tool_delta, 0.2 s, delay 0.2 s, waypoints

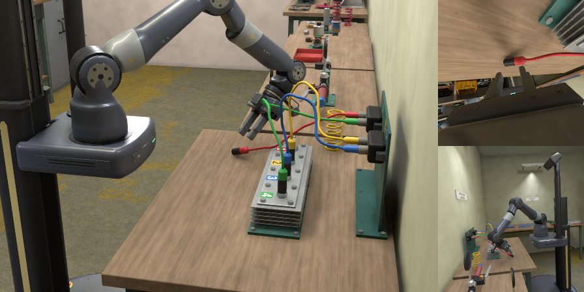R 80 595 1604, -58 73 -36, 48 -5 -87, 38. Base. Camera 659, 0 37 93, 100 0 0

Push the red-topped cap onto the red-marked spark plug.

R493508506526515542500 B500500500
